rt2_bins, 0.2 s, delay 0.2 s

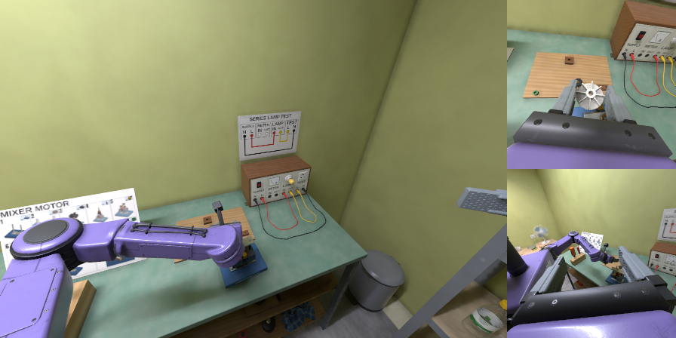R 322 -211 1365, 21 98 -7, 98 -21 1, 94. L 548 209 1025, 76 31 -57, 38 -93 0, 51. Base. Camera 139 19 1512, 85 19 -50, 22 -98 0

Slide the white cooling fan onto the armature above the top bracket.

0 128 128 128 128 128 128 0 128 124 126 128 128 128 145 128 128 128
